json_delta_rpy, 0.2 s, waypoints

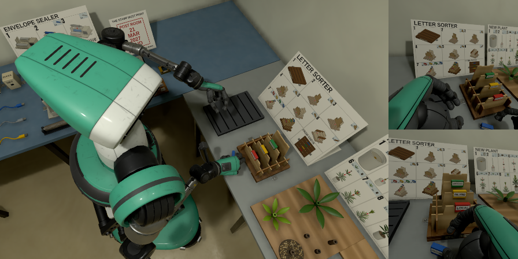R 416 -104 61, 48 40 -78, 83 -50 26, 25, tips 15 27 124, 23 66 125, 6 67 125, -10 40 66, -21 39 59. L 441 67 193, -4 -69 -72, -100 6 -1, 17, tips 15 -31 125, 23 -63 125, 7 -63 126, -10 -40 66, -21 -39 59. Base. Camera 86 -406 1058, 21 44 -87, 89 -46 -2

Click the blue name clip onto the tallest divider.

{"right": {"position": {"x": 0.4, "y": -1.0, "z": -0.8}, "rotation": {"roll": 0.0, "pitch": 0.0, "yaw": 0.1}, "thumb": {"thumb_x": -0.1, "thumb_y": -0.1, "thumb_z": 0.0}, "ring": {"ring_x": -0.1, "ring_y": -0.3, "ring_z": -0.6}, "little": {"little_x": 0.5, "little_y": 0.0, "little_z": -0.2}}, "left": {"position": {"x": -3.6, "y": 6.3, "z": 1.0}, "rotation": {"roll": -0.6, "pitch": 1.0, "yaw": -0.4}, "grip": 0.17, "thumb": {"thumb_x": -0.1, "thumb_y": 0.0, "thumb_z": 0.0}, "index": {"index_x": 0.0, "index_y": -0.2, "index_z": 0.3}, "middle": {"middle_x": 0.7, "middle_y": -0.3, "middle_z": -0.2}, "ring": {"ring_x": 0.0, "ring_y": 0.1, "ring_z": 0.1}, "little": {"little_x": 0.3, "little_y": 0.0, "little_z": 0.1}}, "base": {"forward": 0.0, "left": -0.1, "turn_left": 0.0}}
